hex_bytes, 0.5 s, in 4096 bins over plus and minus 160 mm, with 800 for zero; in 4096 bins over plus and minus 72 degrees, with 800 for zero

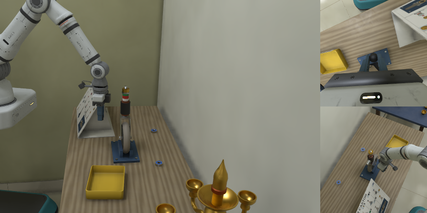R -241 591 1369, 1 100 0, 7 0 100, 23. Camera 767, 2 36 93, 100 -6 0

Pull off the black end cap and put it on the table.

8907F1DDC800800800FF1
